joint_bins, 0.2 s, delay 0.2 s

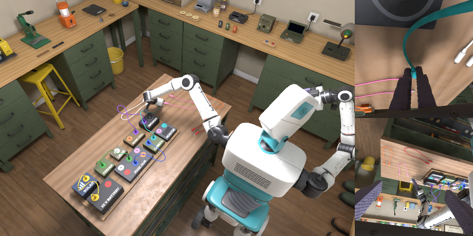R joints 85 20 -33 94 111 -96 -17, 381 21 381, -15 77 -61, -98 -19 0, 128. L joints 139 52 99 81 82 64 60, 215 765 43, 53 14 -83, -25 97 0, 11. Torso joints 359. Base. Camera -679 -2 1325, 52 36 -77, 58 -82 1

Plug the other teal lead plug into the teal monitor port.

128 128 128 128 128 128 128 255 112 108 109 112 98 155 166 0 128 128 128 128
